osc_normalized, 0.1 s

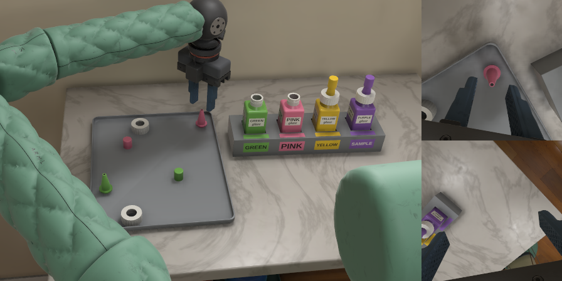R 760 -236 281, 0 0 -100, -34 -94 0, 110. L 778 304 74, 0 0 -100, -51 -86 0, 36. Camera -261 214 829, 77 5 -64, 10 -99 4

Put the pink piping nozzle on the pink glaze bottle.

[-0.002, -0.002, 0.001, 0.000, 0.000, 0.000, -1.00, 0.002, -0.006, -0.034, 0.000, 0.000, 0.000, 0.34]
